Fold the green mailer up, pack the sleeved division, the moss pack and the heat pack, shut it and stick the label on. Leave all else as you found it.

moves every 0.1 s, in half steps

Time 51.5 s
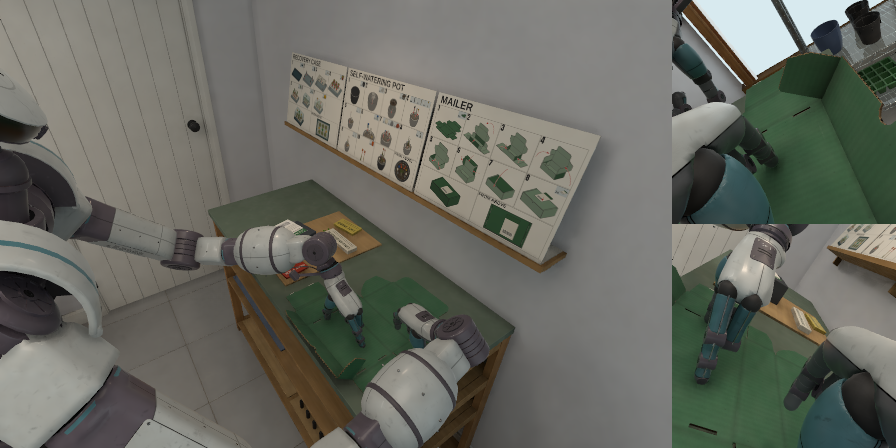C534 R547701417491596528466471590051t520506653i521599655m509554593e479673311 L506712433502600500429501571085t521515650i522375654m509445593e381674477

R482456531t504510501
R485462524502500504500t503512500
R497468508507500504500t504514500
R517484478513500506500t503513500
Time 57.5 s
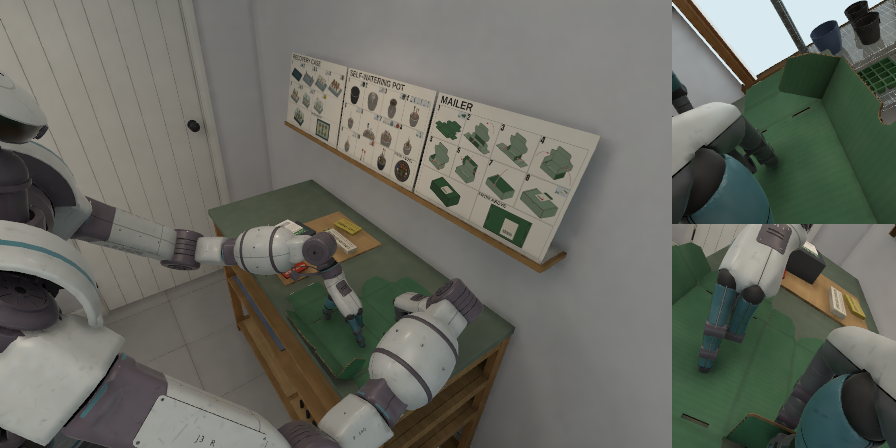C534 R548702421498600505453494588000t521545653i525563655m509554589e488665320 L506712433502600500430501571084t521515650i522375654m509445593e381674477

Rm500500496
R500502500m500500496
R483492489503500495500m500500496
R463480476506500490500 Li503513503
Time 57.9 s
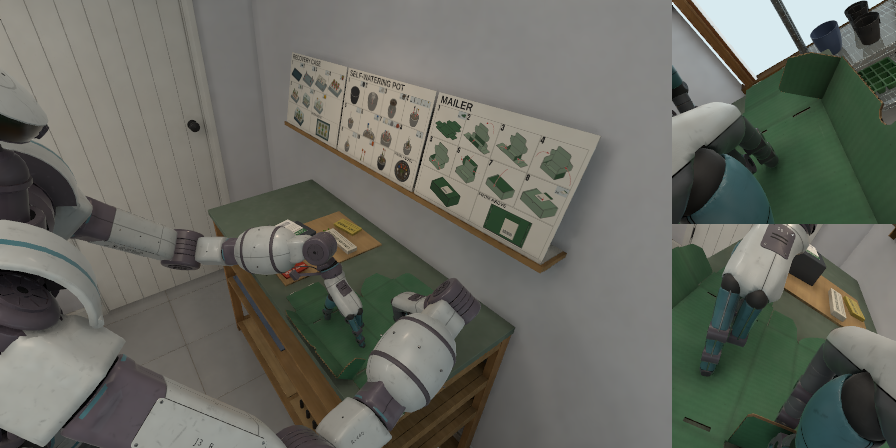C534 R546701420500600507453494588000t520546653i525563655m509554584e487666318 L506712433501600500430501571084t522515650i522375654m509445593e381674477

R449480465508500488500m500500496
R442490460509500489500
R441502462509500489500t504511497m500501497
R443516466509500489500
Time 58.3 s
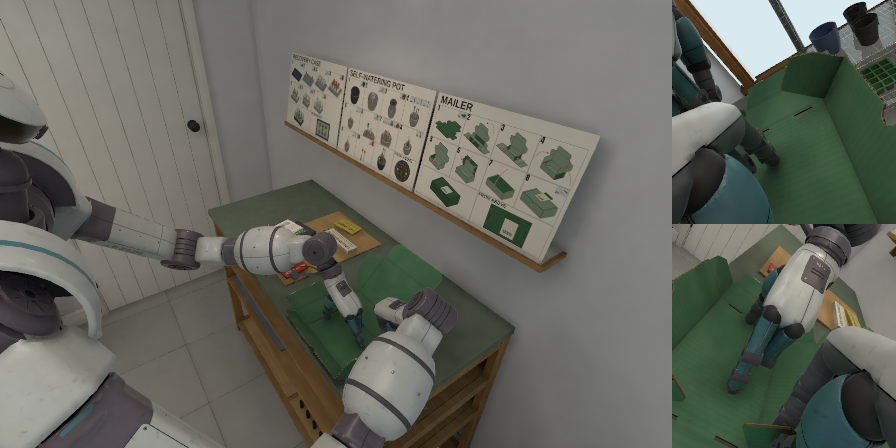C534 R535698413510599513453493588000t519546652i525564655m509555580e479672303 L506712432501600499430501571084t521515650i524375654m509445593e381674477

R453526470507498493500 Li500513503
R461530475506498494500t505511497m500501499
R475526484505500496500
R484522492 Li500513503
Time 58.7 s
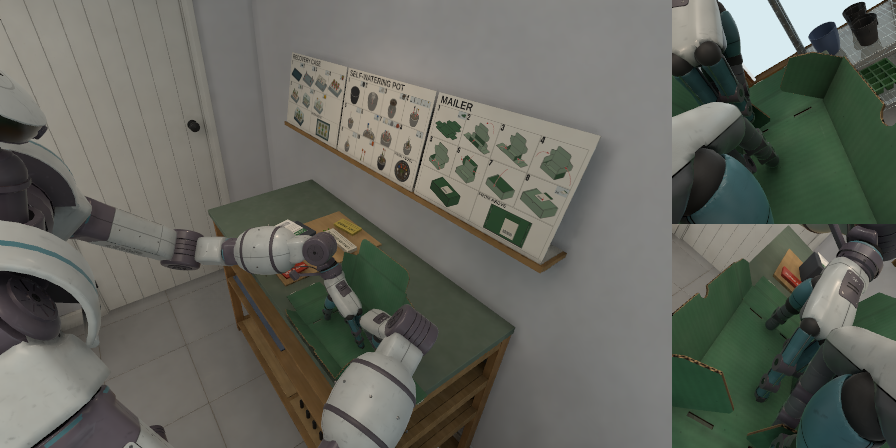C534 R528702408515597517453492588000t519546652i525564655m509556579e471676292 L505712432501600499430501572084t521515650i523375654m509445593e381674477

hold
Lt500494502
Lt501494501
hold
Rt505511497 Li500512502
R499502502t503507498i501492497
R498488499t501502500i500498500
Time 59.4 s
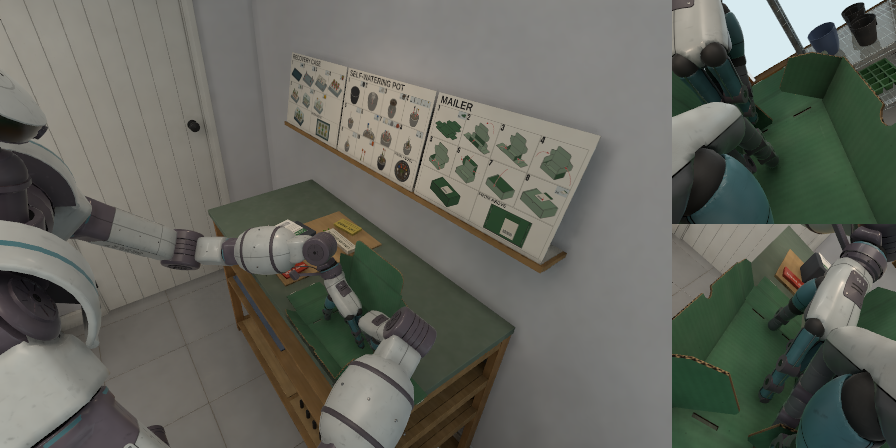C534 R528703408515597517453492588000t519546653i525564655m509556579e470676292 L505712432501600499431501572084t521515650i522375654m509445593e381674477

R496472495498502506500t500499500i500501500
R496456488497506515500
R497454482494512520500t500499500i500501500e512490500
R509464479491518525500t501496500i499506500m500499505 Li500513503
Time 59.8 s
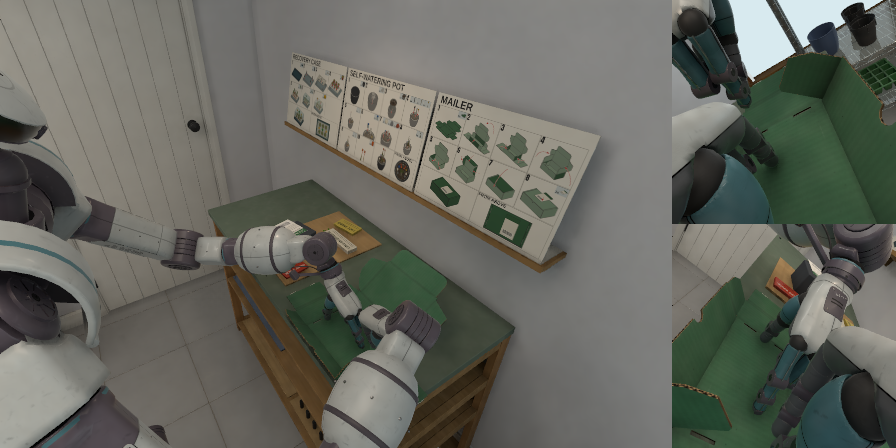C534 R526695405508599515457490590000t519545653i525565655m509556579e472674291 L505712432501600500431501572084t521514650i522374654m509445593e381674477

R514478478489520528500t501493500i498511500m500498509
R522490476488522530500t501490500i498513500m500498509
R521496475486524529500t501489500i498513500m500498505
R522496476486526529500t501488500i498512500m500499504 Li499513503
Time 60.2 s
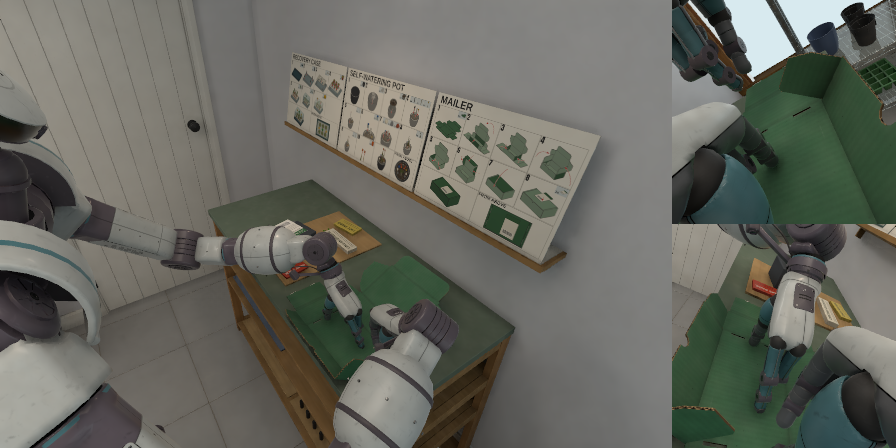C534 R528691400489599507474490596010t520535653i523578655m509553588e475672292 L505712432501600500431501572084t521514650i522374654m509445593e381674477

R521494478486526529500t501488500i499512500m500500503 Lt501494502
R522496476486524529500t501488500i499512500
R522500476488524530500t500488501i499511500m500501502
R523504479490526530500t500489501i499511500m500501502 Lt502493501i500512502
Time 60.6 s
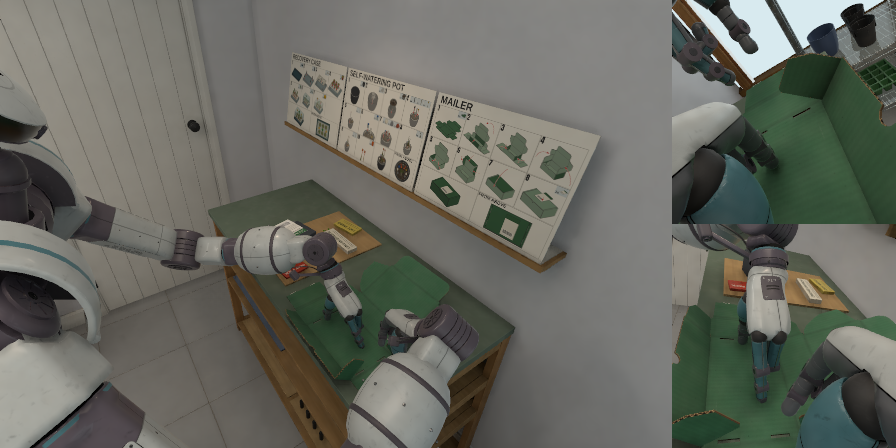C534 R531689395470595502493496600033t521520653i522593655m509553591e478670292 L506712432502600499431502572084t521515650i521376654m509445593e381674477

R522510484497526527500t500489500i499511500
R525516487503528525500t500489500i500511500 Li500511502
R525522490510528525500t500488500i500511500
R527524491513530525500t500488500i500511500 Li500513503
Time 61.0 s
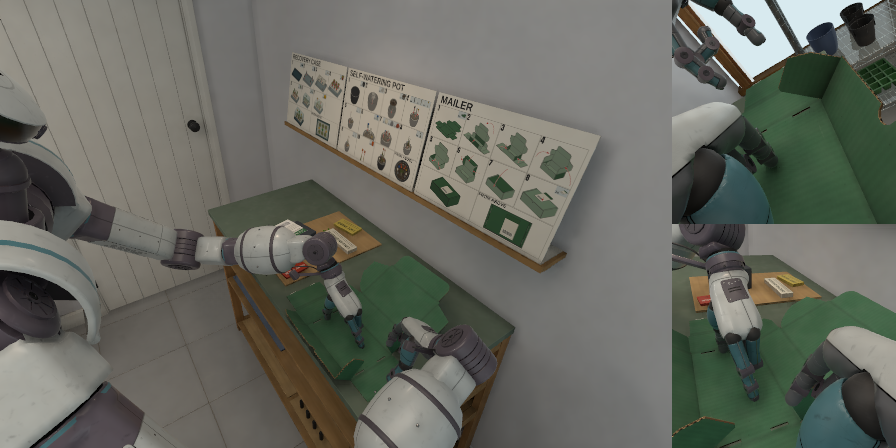C534 R535691392453588511513495599054t521506654i521607655m509554593e476672292 L505712432501600500431501572084t521514650i521374654m509445593e381674477

R525526490511530524500t500489500i500511500
R527524491511530524500t500489500i500511500
R524526492513530525500t500490499
R524526492514530523500t500491498i500509498
